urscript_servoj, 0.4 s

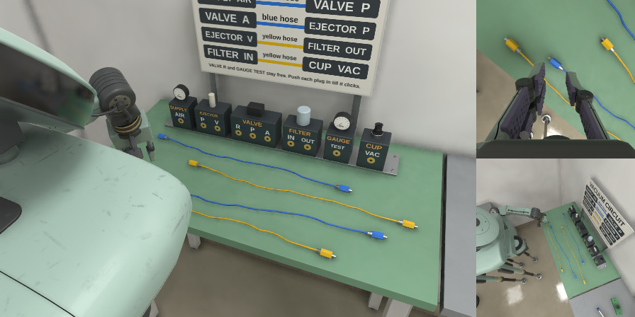R joints -111 110 60 138 -107 -86 -77, 520 197 126, 29 19 -94, 69 -72 7, 28. Torso joints 557. Base. Camera 5 -347 699, 67 37 -65, 43 -90 -6
servoj([-1.9424, 1.9117, 1.0507, 2.4027, -1.8628, -1.4945, -1.3470])
rq_move(196)
set_torso([0.557])
set_base([0.000, 0.000, 0.0000])

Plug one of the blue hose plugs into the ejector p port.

servoj([-1.9099, 1.8926, 1.0830, 2.4255, -1.8258, -1.4874, -1.6931])
